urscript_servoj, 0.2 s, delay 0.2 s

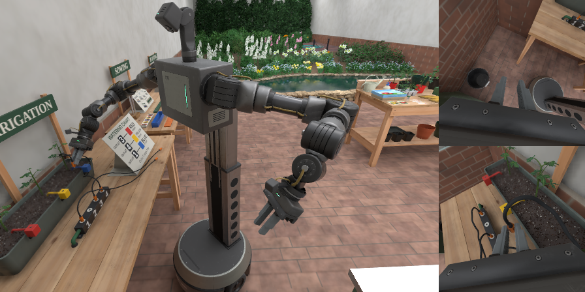R joints 37 66 -57 106 -30 -16 -106, 563 -364 229, 63 37 -68, 50 -86 0, 14. L joints 104 124 -100 116 -66 14 57, 259 596 331, 51 -26 -82, -46 -89 0, 24. Torso joints 916. Base. Camera 624 860 831, -56 -67 -48, -75 66 -3
servoj([0.6507, 1.1543, -0.9862, 1.8426, -0.5195, -0.2746, -1.8528]) # right
rq_move(223) # right
servoj([1.8129, 2.1643, -1.7376, 2.0210, -1.1557, 0.2384, 0.9967]) # left
rq_move(199) # left
set_torso([0.916])
set_base([0.000, 0.000, 0.0000])

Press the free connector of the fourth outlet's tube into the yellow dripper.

servoj([0.7020, 0.9264, -1.0201, 1.7671, -0.5464, -0.4363, -1.8728]) # right
rq_move(254) # right
set_base([0.000, 0.000, 0.0005])
